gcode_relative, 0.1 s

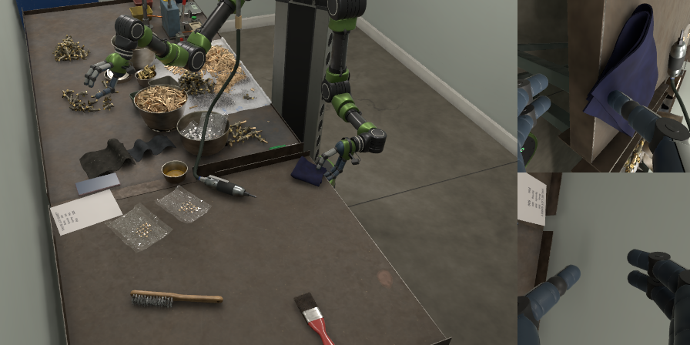R 827 -408 355, 89 -22 -39, 38 -9 92, 45, tips 0 -32 145, 12 31 146, -12 31 146. L 490 308 11, 57 -57 -59, 42 -41 81, 56, tips 0 12 147, 12 -61 146, -12 -60 146. Camera 2031 684 1286, -71 -29 -64, -40 92 2

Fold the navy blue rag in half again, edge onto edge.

T1 G91 G1 X0.0 Y0.0 Z0.0 A0.0 B0.0 C0.0 S45.7
T2 G91 G1 X-0.7 Y0.4 Z0.9 A-0.7 B-0.5 C0.0 S52.1
